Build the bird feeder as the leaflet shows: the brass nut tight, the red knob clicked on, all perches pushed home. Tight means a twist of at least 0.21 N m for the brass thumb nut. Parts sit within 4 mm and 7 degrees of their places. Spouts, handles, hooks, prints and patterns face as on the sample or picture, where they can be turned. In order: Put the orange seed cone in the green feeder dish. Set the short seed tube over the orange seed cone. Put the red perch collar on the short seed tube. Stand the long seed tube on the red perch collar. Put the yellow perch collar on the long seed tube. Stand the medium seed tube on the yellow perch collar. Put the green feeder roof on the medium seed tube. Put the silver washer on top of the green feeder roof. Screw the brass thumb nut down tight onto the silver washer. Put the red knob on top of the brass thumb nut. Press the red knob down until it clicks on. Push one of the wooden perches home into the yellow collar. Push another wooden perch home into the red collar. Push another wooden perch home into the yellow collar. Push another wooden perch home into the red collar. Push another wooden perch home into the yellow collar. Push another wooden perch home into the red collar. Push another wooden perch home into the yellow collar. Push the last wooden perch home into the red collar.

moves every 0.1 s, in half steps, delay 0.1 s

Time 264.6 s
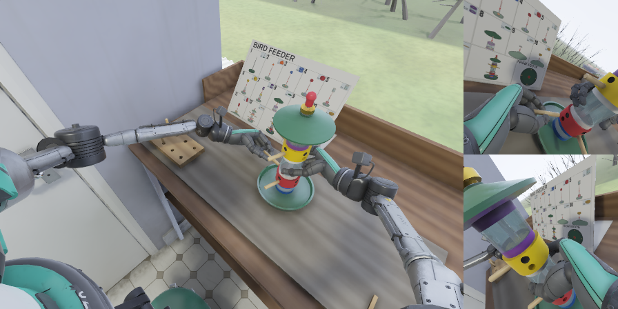C548 R533613347411538524526499597042t516516624i524571625m506575625r490544556l478542551e539562243 L523629367560540430426494433000t519460624i518438626m506456574r490460566l479461560e402595348

hold
hold
L500500494504504502500
L503500492506510503500
L506498486506510503500
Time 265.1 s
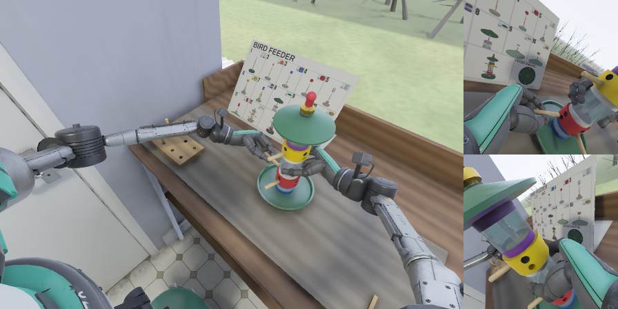C548 R533613347411538524526499597042t516516624i524571625m506575625r490544556l478542551e539562243 L524629366558541430425494434000t519460624i518438626m506456574r490460566l479461560e402595348

L509498483506506503500
L508498485
L506500489
L503500492500502500500t502497499
L503500492t503497499
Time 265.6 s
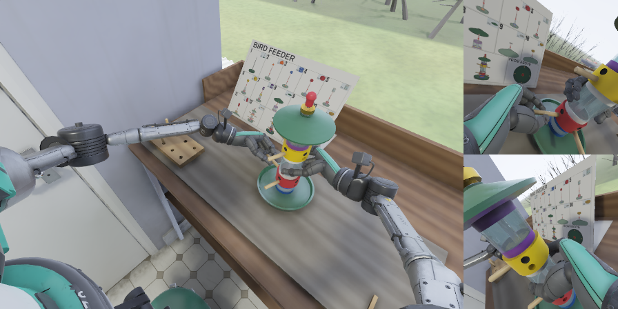C548 R533613347411538524526499597042t516515624i524571625m506575625r490544556l478542551e539562243 L525629364555544429422495437000t519460624i518438626m506456574r490460566l479461560e404594349

hold
R500502497
hold
Lt501497499
hold
L502498496501500501500
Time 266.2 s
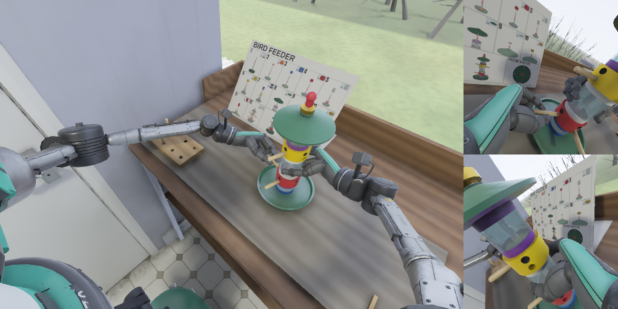C548 R533613347411538524526499597042t516515624i524571625m506575625r490544556l478542551e539562243 L525630364554544429422495438000t520460624i518438626m506456573r490460566l479461560e404594348

L499498499504502502500
L499498501
L499498501500500500500t500497499
L499498501497498500500t499497499
L499500501496496498500t498497499
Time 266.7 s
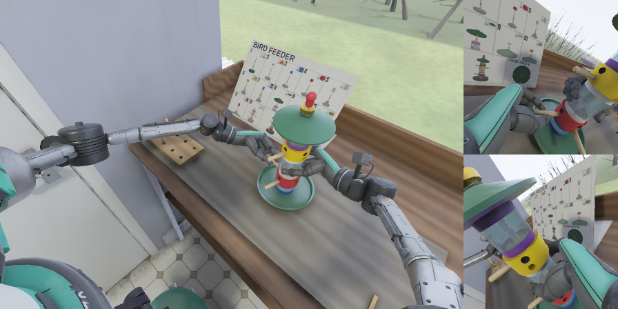C548 R533613347411538524526499597042t516516624i524571625m506575625r490544556l478542551e539562243 L525629364554546429422495438000t521460624i518438626m506456574r490460566l479461560e404594349

L499500499494496497500
Rt503547483i497477492 L500500497
L503500494499498499500
L505498493
L503498492t501497499
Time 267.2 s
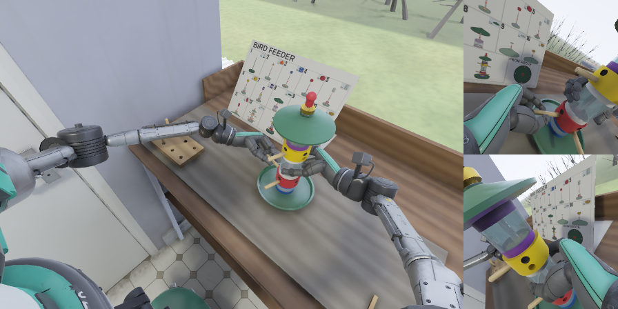C548 R533613347411538524526499597042t515515624i523571625m506575625r490544556l478542551e539562243 L525629364556543429423495436000t519460624i518438626m506456574r490460566l479461560e403595348

hold
Lt502497499
Lt502497499
hold
hold
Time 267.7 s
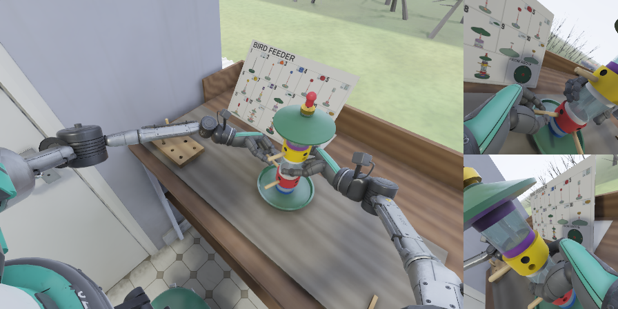C548 R533613347411538524526499597042t515515624i523571625m506575625r490544556l478542551e539562243 L525629364556543429423495436000t520460624i518438626m506456574r490460566l479461560e403595348

R499502501 L508500488500504500500
R497504503 L512500484501506501500
R497504506 L515500478
R495504507 L518502475t500497499
R494504508 L518502473
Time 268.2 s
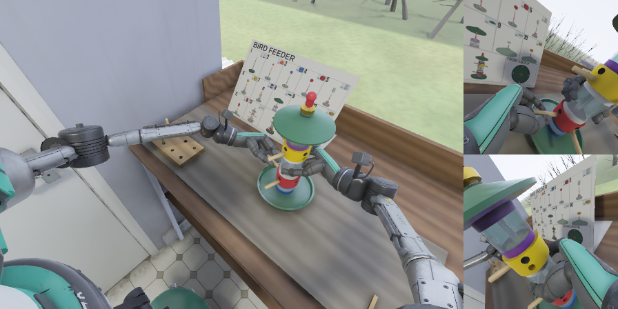C548 R533613348411538524526499597042t515515624i523570624m506574624r490544555l478542550e539562244 L526629362555543429422495437000t520461624i518439626m506456572r490460566l479461560e404595348

R492504510 L518502473t499496499i500501500m500500502
L518502473
L518502473
R492504510 L517502474
L517502471
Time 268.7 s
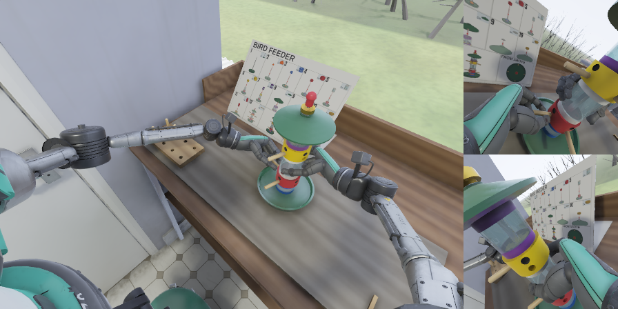C548 R533613348411538524526499597042t515514624i523569624m506573624r490544555l478542550e539562244 L528630359555544429423495437000t520462625i518439626m506456571r490460566l479461560e406595348

Rt505551481i499481494m500481493 L517502471
L517502471t501495499
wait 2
Rt502528495i499491498m499490497 L511502482t501497499m500500502
Rt499500500i499500500m500499500 L506502495t500500499m500499501
Rt500499500i500501500m500501500 L493500520t500501500i500499500
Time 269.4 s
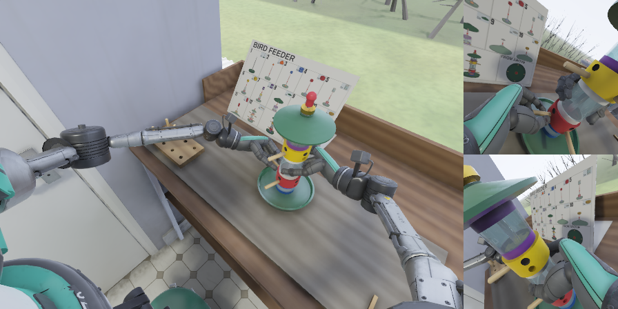C548 R533613348411539524526500597042t515513624i524569624m506572624r490544555l478542550e539562244 L528630359555543429423495437000t519462625i518440626m506455570r490460566l479461560e406595348

Rt500499500i500502500m500501500 L478496547504502502500t500501500i500498500m500500501e498490507
R503504497499504501500t500500499i500502500m500502500 L455494566511502503500t500502500i500497500e481478515
R513506491499512501500t500499500i500503500m500503500 L436488566520502507500t500502499i500496500
R528508480500524500500t499496500i500510501m500509501r500498503l500499503 L418486553531502513500t499507499i499496500m500501501
R537508472501534501500t499491501i500518501m500516501r500499503 L408484535537504517500t497506500i498498500m500501503
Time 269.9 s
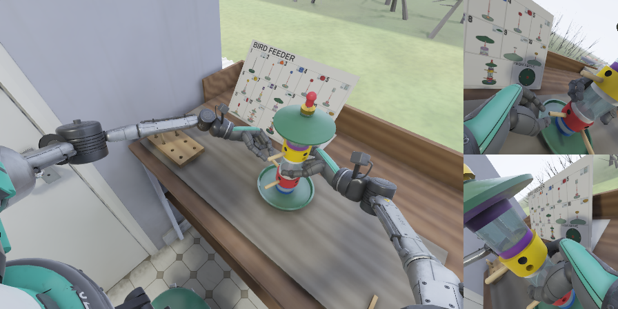C548 R534614348411538527529501596049t516509623i524572624m506576624r490543556l478542551e540562243 L520629370553550431421497438004t519465625i518437626m506455570r490460566l479461560e402592350

R531506469501542501500t499490500i499522500m500520500r500498506l501498506 L403482524544504519500t497504500i498500500m500501503
R515504472500548500500t500495500i500514499m500511500r500499503l501499503 L403484521547504519500t497501500i498501500
R499500482500548500500i500505500m500503500 L407486520544504519500
R489500488500544500500t500501500i500498500r500500502l500500502 L414488519540504517500m500500501
R485502492500540500500t500501500m500498500 L423488516536504516500
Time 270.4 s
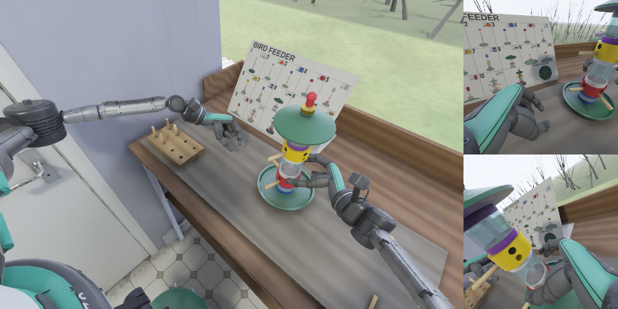C548 R540616343427538558562501578079t515500624i524594625m507594625r490541561l478539556e547563222 L495626379540580456419508441010t516471624i516435626m506456573r490460566l479461560e379579353

R489502494499536499500 L430490515532504514500
R495500491499536499500r500500502l501500502e470616452 L437490514529504514500
R496498493500538500500r500500502e460606468 L434490514532504514500
R493498493500546500500e451604482 L417490516539504516500
R489498494500552500500r500499501l500500501e446598500 L403490518544504519500
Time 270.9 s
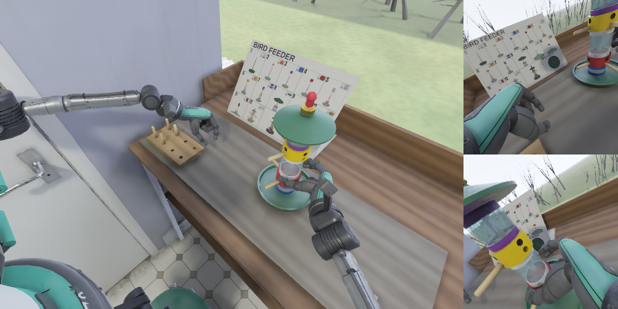C548 R538616341451539578585501553076t515501624i523592625m506592625r490541564l479539559e542589207 L476623384527595482416514447010t515471624i516436626m506456574r490460566l479461560e364570350

R486496497503556500500r500499501e445584517 L399490519546504521500
R483496499503556500500e446570536 L400490521546506521500
R482498501503556500500e445560550 L400492521546504521500
R481498506503554500500e446550563 L406498518544504519500
R484496515500550500500e447538575 L417508516540504517500
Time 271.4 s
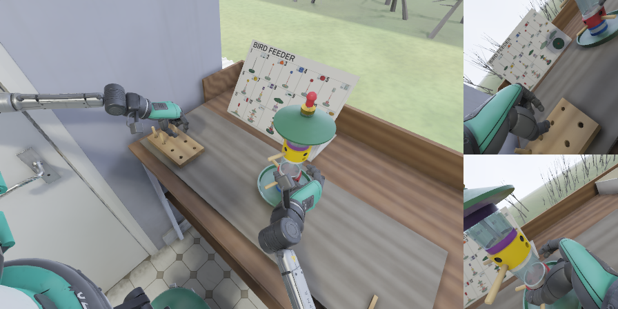C548 R537616340493539592600501507076t515501624i523592625m506592625r490540566l478539560e529609212 L448621391510597522412519457010t515471624i516436626m506456574r490460566l479461560e346560339

R488494522500544500500e452524581 L434522514532502514500
R494490532500534500500e461510579 L454536509519502509500
R498490537500524500500e471500569 L473542506511502506500
R501492531500516500500 L489540502
R501494518 L496534498
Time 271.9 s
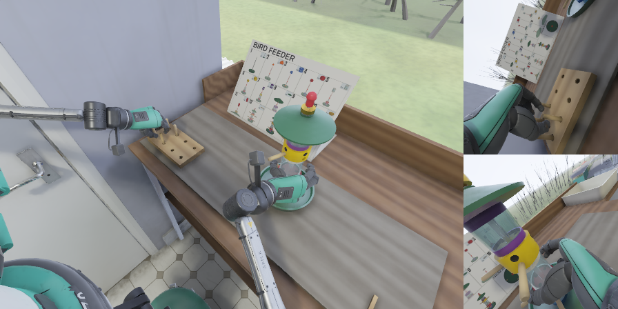C548 R537614345526539588596501472076t515501624i523592625m506592625r490540566l478539560e518615230 L432627395500589546409519464010t515471624i516436626m506456574r490460566l479461560e340555331

R501496507 L497522497
Rr500500501 L499510499
hold
R500498503500500500500 L500502500
hold
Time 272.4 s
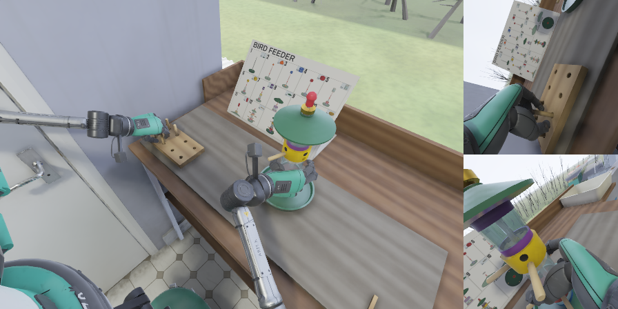C548 R537613347529539587595501469076t515501624i523592625m506592625r490540566l478539560e517614233 L432632395500589546408518464010t515471624i516436626m506456574r490460566l479461560e340557332

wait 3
L501500501
hold
hold
Rr501500501
hold
Lt503497500i501503500
Rr500499502 Lt502497500i501502500
R500500503 Li501502500
Lt500496500i501503500
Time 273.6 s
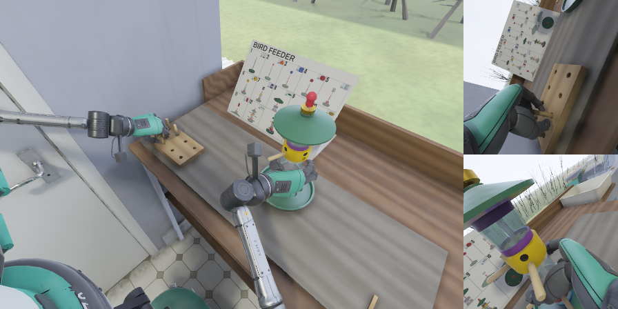C548 R537613347529539587595501468076t515501624i523592625m506592625r491540566l479539560e517614234 L432632395500589546408518464007t517468624i517437626m506456574r490460566l479461560e340557333

Rr499500501
Lt500496500
Lt501496499i501504499
Lt501495499
Rr500501501 Lt501495499
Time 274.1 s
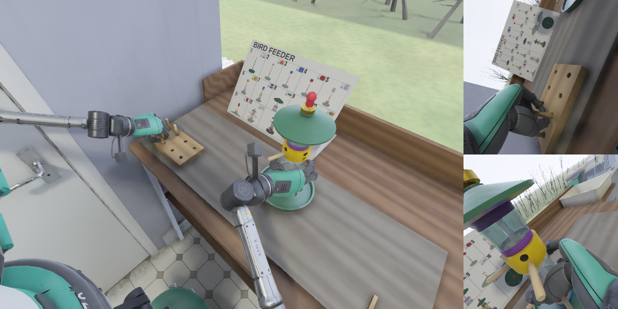C548 R537613347529539587595501468076t515501624i523592625m506592625r490540566l478539560e517614234 L432632395500589546408518464000t518463624i518440626m506456574r490460566l479461560e340557333

Li501504499
hold
R500500503 Lt501495499
hold
Rt500504500i500497500m500498500r500500501
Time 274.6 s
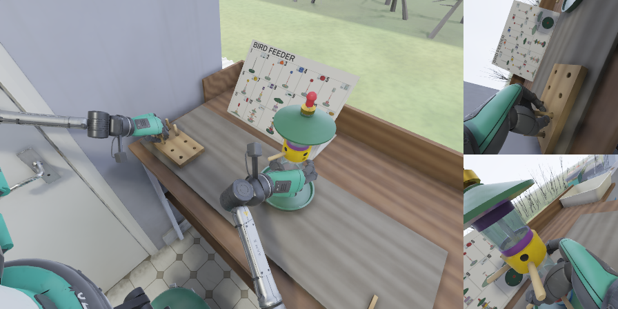C548 R537613347529539587595501468076t515501624i523592625m506592625r490540566l478539560e517614234 L432632395500589546408518464000t518462624i519440626m506456574r490460566l479461560e340557333

Rt500507500i500494500m500495500r501500500 L501496501
R499500501i500494500m500495500r501500500 L501492501
Rt500506500i500494500m500495500r500500499 L501482501
Rt500506500i500494500m500495500r499500500 L500474500
Rt500505500i500494500m500495500 L500468500
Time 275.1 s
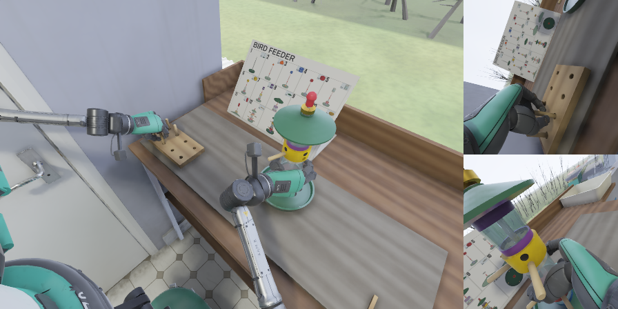C548 R537613347529539587595501468062t515508624i523585625m506587625r490540566l479539560e517615234 L432629395500589546408518464000t518462624i519440626m506456574r490460566l479461560e340556332

Rt500505500i500495500m500495500 L501464501499500499500
Rt500505500i500495500m500495500 L508462503496500498500
Ri500495500m500495500 L515464505492500497500
Rt500504500i500501500m500501500 L529470508487498495500
Rt500505500i500498500m500498500 L542476513482498492500
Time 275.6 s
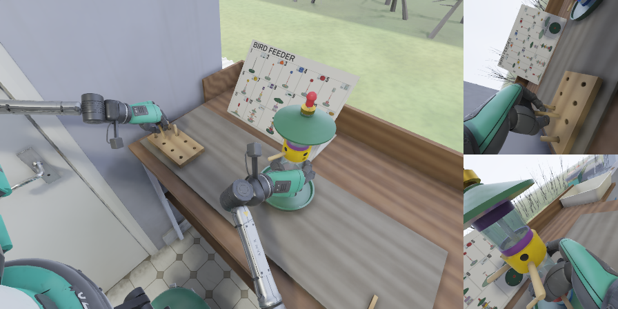C548 R537613347529539587595501468050t515514624i524578625m506581625r490540566l478539560e517615234 L434620395501591542409518463000t519462624i519440626m506456574r490460566l479461560e339554331

Rt502524496i499489499m500489498r500500498l501500498 L559482517474498489500
Rt504540488i498478496m499479494r500500497 L573486520467498487500
Rt505546482i498475494m499475492l501500497 L583486517462498486500
Rr500500497 L586484511461498484500
R500498497499496501500t505547481i498474493m499474492r500500497l501500497 L583480505461498484500
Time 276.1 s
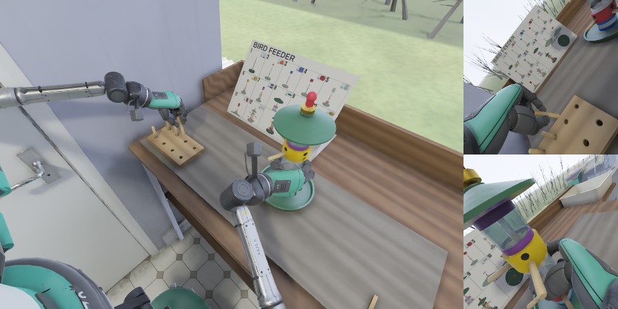C548 R537613348529539587595501469045t515518624i524576625m506580625r490540563l479539557e517614234 L452617399511598516412517456000t519462624i519440626m506456574r490460566l479461560e350562341

R500496497500492500500 L582476501461498484500e565524538
R501494499500482500500r500500497l500500498 L581472494461498484500e562514533
R501492499500472500500l500500498 L580470487462498486500e564516528
R502490496500462500500i497476493r500501497l500500498 L576472479462498486500
R502490496501452501500 L572470475464496484500
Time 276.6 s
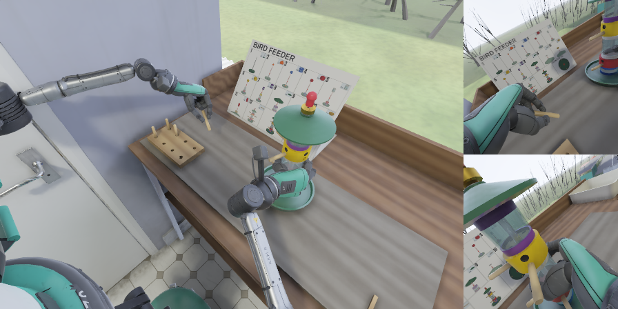C548 R537613348515540590599501483044t516518624i524575625m506579625r490540559l479539554e520614229 L475610396525595481414512450000t519462624i519440626m506456574r490460566l479461560e367568351

R501492499501448501500r500501498l500501498e551470440 L571470474464496484500
R500492500503446500500e553460446 L571474471462498486500
R500494500501446501500t505547480r500501499e552452453 L572478469462498486500
R500494500501446501500 L571482468462498486500
R500494500501446501500r500501499l500501499 L572486467461496484500
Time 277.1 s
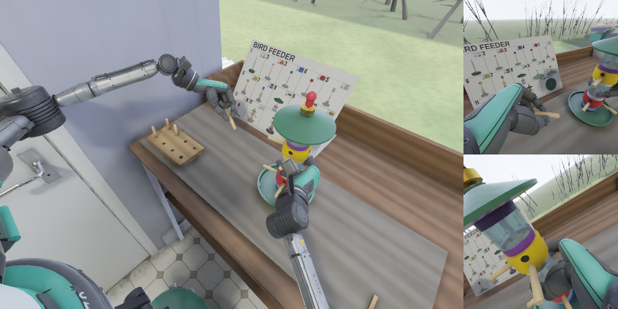C548 R536613348473540588596501529044t515518624i523575625m505579625r490542557l478540552e532606216 L495603388538579451417506445000t519462624i519440626m506456574r490460566l479461560e382573355

R500494500501446501500 L572492467461496484500
R501494499500458500500 L559494473471498489500
R503494497500472500500 L539496481482498492500
R499494499500478500500 L525498486486498494500
R496492501501480501500 L520498487487498495500e518504499
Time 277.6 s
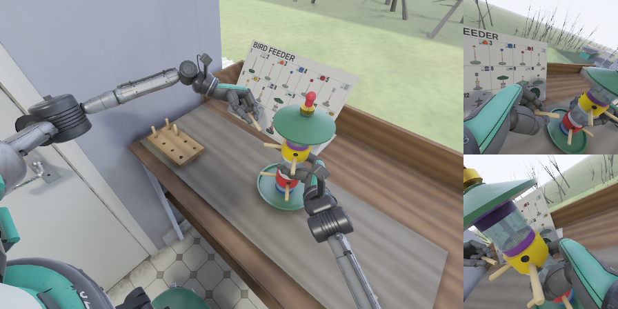C548 R535613348444539573579501561043t515518624i523575625m505579625r490543556l478541551e543588213 L510601380546559434418499442000t519462624i519440626m506456574r490460566l479461560e395579355

R490494504500478503500 L523498487489500494500e520502498
R496494504501480501500 L525498486489500494500
R504494502500482500500 L522502485489498497500
R509492498500482500500 L522500485489498497500
R509492498499478499500 L522498485490500495500
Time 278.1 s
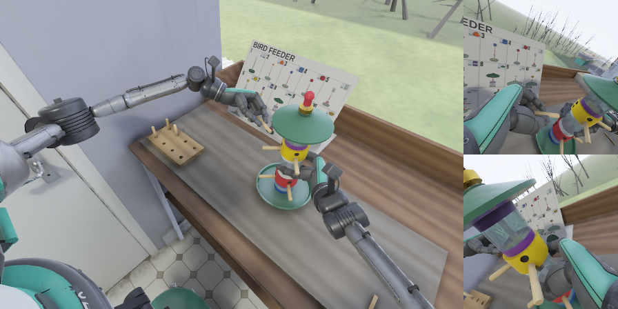C548 R533613348432539562567501574043t515518624i523575625m505578625r490543556l478541551e547563222 L517601376549549428419496442000t519462624i519440626m506456574r490460566l479461560e400580355

R503492500500476500500 L523500484490500495500
R501492501500468500500e479472551 L524500481490498495500
R498494504500458500500e476498557 L525498474490498495500
R497494503500454500500 L519498477492500497500
R494498503499458501500e476534554 L511496482
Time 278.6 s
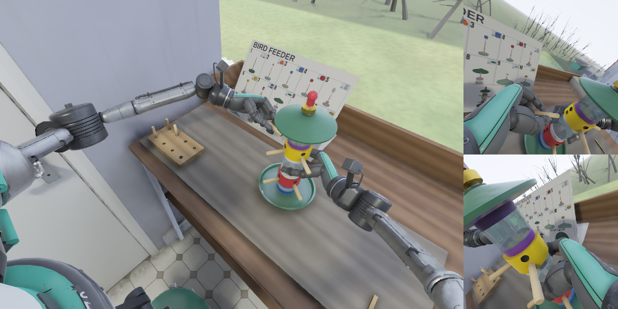C548 R535613347418539541545500590043t515518624i523575625m505578625r490543556l478541551e543552236 L524600371551541424419494442000t519462624i519440626m506456574r490460566l479461560e405583353

R494502500499468501500 L502502490
R496504498499480501500 L499498493
Re497522511
hold
hold
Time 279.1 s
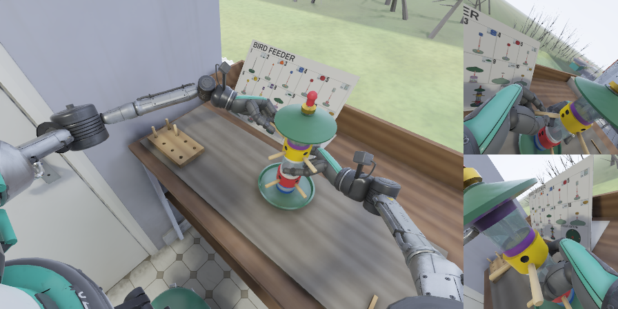C548 R534613347411539524527500596043t515518624i523575625m506578625r490543556l478541551e539559245 L525600369551540424419494442000t519462624i519440626m506456574r490460566l479461560e405584353

R496504498499496501500
hold
hold
hold
L504498499500504500500
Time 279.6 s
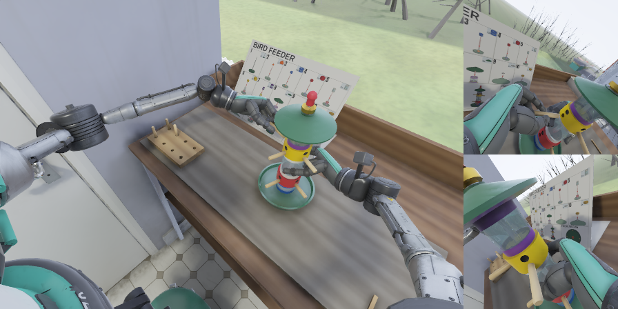C548 R534613347411539524526500597043t516518624i523575625m506578625r490543556l478541551e539560245 L525600369551540424419494442000t519462624i519440626m506456574r490460566l479461560e405584353

R494502497 L510498499500510500500
Rt503547480i498477494 L516496494501516501500
L519498491501518501500
L516496485501514499500
L509498483
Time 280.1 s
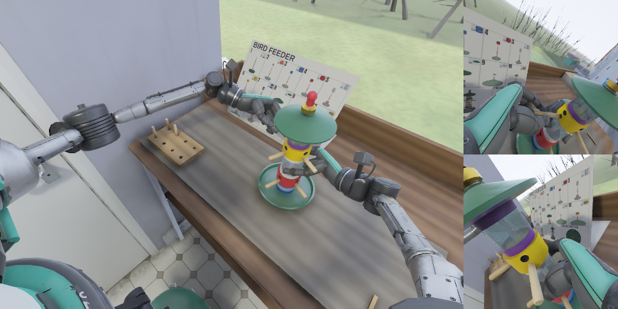C548 R534613347411539524526500597043t516518624i523575625m506578625r490543556l478541551e539560245 L528600368542540419413494452000t519462624i519440626m506456574r490460566l479461560e413583352

L503498486500502500500
L502500490
Lt502496499i500503499
Lt503496499
hold
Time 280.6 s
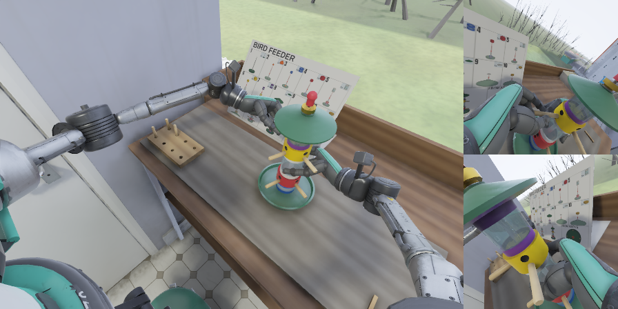C548 R534613347411539524526500597043t516518624i523575625m506578625r490543556l478541551e539560245 L529600366541540418412494453000t519462624i519440626m506456574r490460566l479461560e415583351

hold
L500498497500498500500
L499498499501496501500t500496499
Rt502547480i499477494m500477493 L497500500500494500500
L497500500500492500500
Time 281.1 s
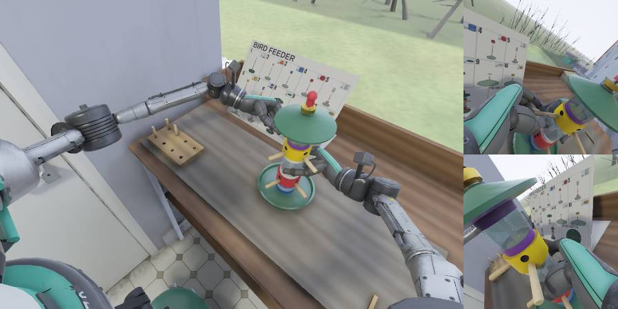C548 R534613347411539524526500597043t516518624i523575625m506578625r490543556l478541551e539560245 L529600366542541419413494452000t520462625i519440626m506456574r490460566l479461560e414583351

R496502498 L496500498499492499500t499496499
L496498498499492499500
L499500499499492499500t499496499
L499500499499492499500
L499500499500492500500
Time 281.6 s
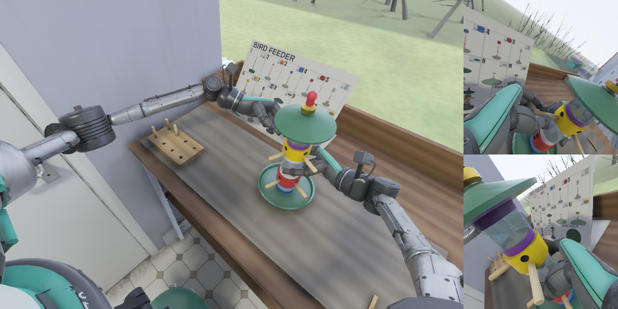C548 R534613347411539523526501597043t515518624i524575625m507578625r490543556l478541551e539560245 L529600366548539422416494445000t519462625i519440626m506456574r490460566l479461560e410584352

L499500496500492500500t501496499
L502498493
L502500493t502496499
L503498492t502497499
Lt503497499
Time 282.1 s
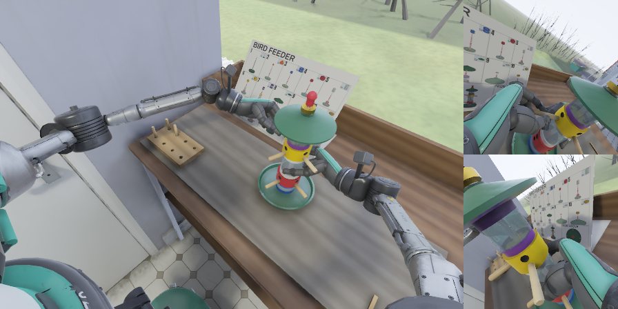C548 R534613347411539523526501597043t515518624i524574625m507578625r490543556l478541551e539560245 L529600366552539424419494442000t519461625i519440626m506456574r490460566l479461560e407585353

hold
hold
R493502507 L505498487501498501500e496490504
R491504511 L505500485504496502500t499498499
R491504514 L505500485
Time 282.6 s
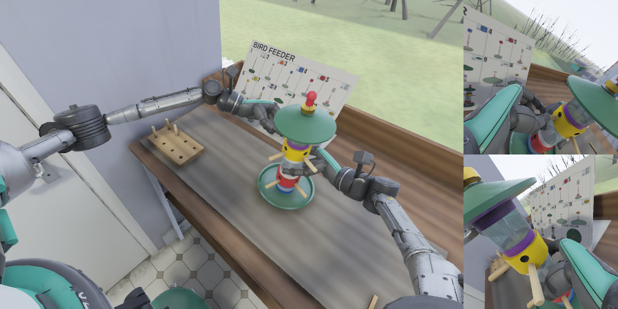C548 R534613347411539523526501597043t515518624i524574625m507578625r490543556l478541551e538560245 L530600364552540425419494441000t522459624i519443625m506456574r490460566l479461560e407584353

R489502515e497516506 L505502490
Re499512501 Lt498498500i500501500
Lt498497500
Lt498497499
Ri497480495 Lt498497499
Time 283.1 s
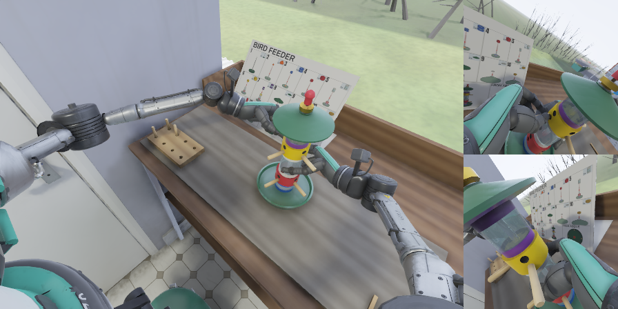C548 R533613348411539523525501597043t515517624i524573625m507577625r490543556l478541551e538562246 L530600362553541426420495440000t520457623i519443625m506456574r490460566l479461560e406583353

R499500501500500500500 Lt499497499
Lt500497499
hold
hold
hold
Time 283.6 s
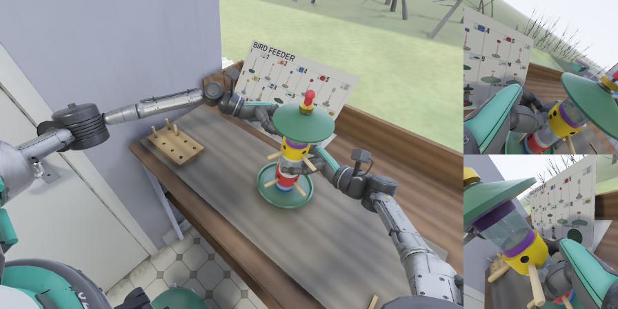C548 R533613348411539523526501597043t515517624i523573625m507577625r490543556l478541551e538561245 L530600362553541426420495440000t519455623i519443625m506456574r490460566l479461560e406583353

hold
hold
hold
hold
hold
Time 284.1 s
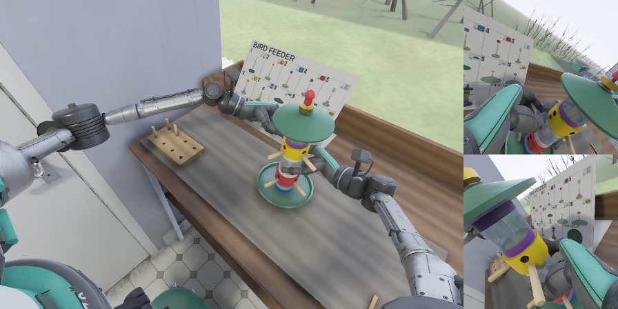C548 R533613348411539523526501597043t515517624i523574625m507577625r490543556l478541551e538561245 L530600362553541426420495440000t519455623i519443625m506456574r490460566l479461560e406583353

hold
hold
hold
hold
L494500511t496511502i498498501
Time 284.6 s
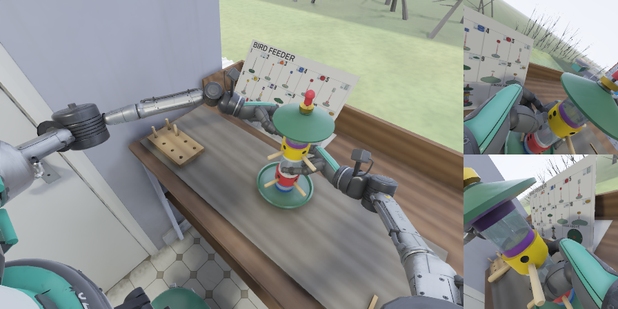C548 R533613348411539523526501597043t515517624i523574625m507577625r490543556l478541551e538561245 L530600362553541426420495440000t519455623i519443625m506456574r490460566l479461560e407583353

R500502500 L489498524t496516502i497493501
R500502497e505508493 L478498541503500500500i497493500
R502502496e506510489 L466498552506500503500
R500502494 L449502557515500508500
R500504494 L437504555525498512500
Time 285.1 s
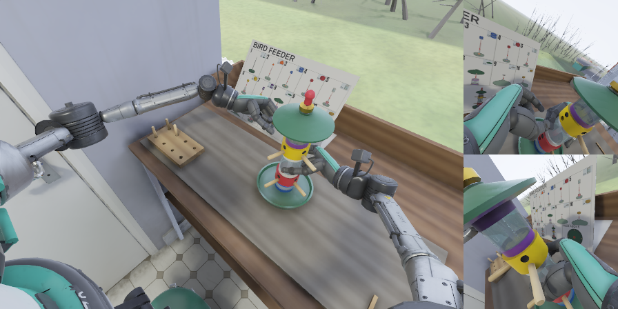C548 R533613348411539523525501597043t515518624i523574625m507578625r490543556l478541551e539562244 L525600371552544427420495440009t515470625i516436625m506456574r490460566l479461560e405583353

R500504494500500500500 L427506545533498516500
L419512536540500520500
R502502496500500500500 L415516531543500523500e426462505
L414516530543500523500e429460502
L414518530546500523500
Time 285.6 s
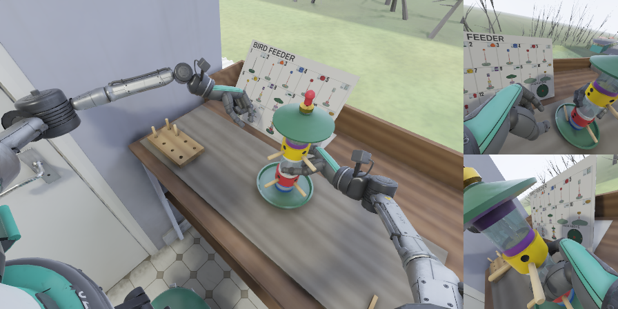C548 R533613348411539523525500597043t515518624i523574625m507578625r490543556l478541551e539563244 L504604383543573447421502439010t515471625i516436625m506456574r490460566l479461560e390576356

L414520530546500523500
L417520530546498523500
L417520530544498522500
L415518529543500523500
L414520527544500525500
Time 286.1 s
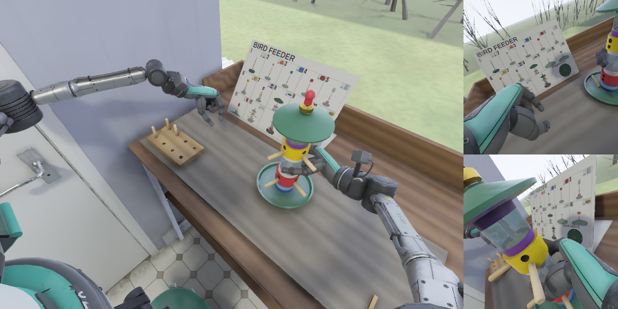C548 R533613348411539523525500597043t515518624i523574625m507578625r490543556l478541551e539563244 L480610393526595483421511440010t515471625i516436625m506456574r490460566l479461560e372568353

L414522527546498523500
L415524526546498523500
L415524526544500525500
L415522526543500523500
L423530522540498520500
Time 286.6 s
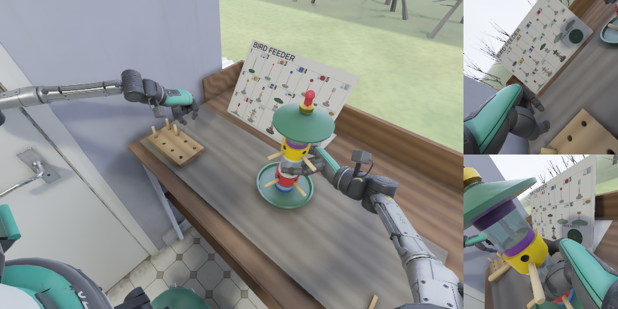C548 R533613348411539523525500597043t515518624i523574625m507578625r490543556l478541551e539563244 L456616402504597523418516445010t515471625i516436625m506456574r490460566l479461560e358565347

L436538515533498516500
R502504496 L456546511522500512500
L473550506512500508500
L486546502507500505500
L493538498
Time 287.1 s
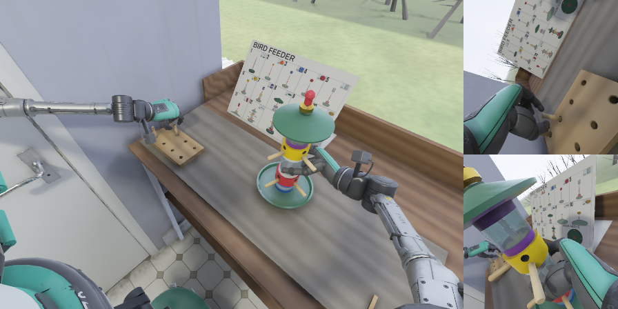C548 R533613348411539523525500597043t515518624i523574625m507578625r490543556l478541551e539563244 L443627406493589544417519448010t515471625i516436625m506456574r490460566l479461560e350563342

L497524497
L499512496
L500504497
hold
hold
